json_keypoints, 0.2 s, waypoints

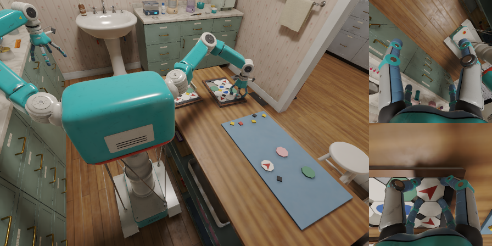R 115 -757 32, 0 0 -100, -65 76 1, 54, tips 0 -34 123, 34 0 123, 0 34 123, -34 0 123. L 499 282 274, 0 0 -100, 0 -100 0, 126, tips 0 73 123, 73 0 123, 0 -73 123, -73 0 123. Base. Camera -598 10 768, 60 -32 -74, -41 -91 6
{"right": {"points": [115.5, -757.5, 151.9, 139.3, -785.1, 31.7, 91.1, -728.7, 32.1], "thumb": [0.0, -33.6, 123.0], "index": [34.3, 0.0, 123.4], "middle": [0.0, 34.0, 123.3], "ring": [-34.1, 0.0, 123.2]}, "left": {"points": [498.7, 282.4, 393.6, 498.5, 209.3, 273.6, 498.6, 355.4, 273.6], "thumb": [0.0, 72.7, 123.1], "index": [72.8, 0.0, 123.1], "middle": [0.0, -72.8, 123.1], "ring": [-72.8, 0.0, 123.1]}, "base": [0.0, 0.0, 0.000]}

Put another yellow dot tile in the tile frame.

{"right": {"points": [115.2, -757.4, 157.8, 138.9, -784.9, 37.6, 90.9, -728.7, 38.0], "thumb": [0.0, -33.4, 122.9], "index": [34.1, 0.0, 123.4], "middle": [0.0, 34.0, 123.4], "ring": [-34.0, 0.0, 123.3]}, "base": [0.2, 0.0, 0.000]}
